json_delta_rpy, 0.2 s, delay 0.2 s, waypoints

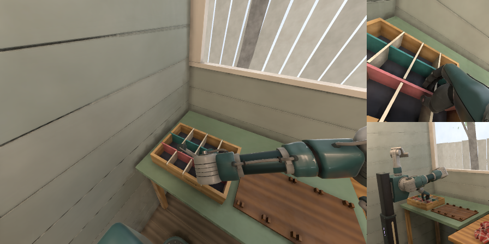R 413 105 69, 3 14 -99, 100 -8 2, 17, tips 15 30 124, 22 62 125, 7 62 125, -10 42 58, -22 41 52. Base. Camera 125 42 576, 64 39 -67, 52 -86 0

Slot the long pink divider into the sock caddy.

{"arm": {"position": {"x": 0.0, "y": 0.0, "z": 8.0}, "rotation": {"roll": 0.4, "pitch": -0.1, "yaw": 0.0}, "grip": 0.19, "thumb": {"thumb_x": 0.0, "thumb_y": 0.7, "thumb_z": -0.2}, "index": {"index_x": 0.7, "index_y": 1.8, "index_z": -0.2}, "middle": {"middle_x": 0.0, "middle_y": 1.3, "middle_z": 0.0}, "ring": {"ring_x": 0.0, "ring_y": -1.3, "ring_z": 6.5}, "little": {"little_x": 0.7, "little_y": -1.2, "little_z": 5.4}}, "base": {"forward": 0.0, "left": 0.5, "turn_left": 0.0}}
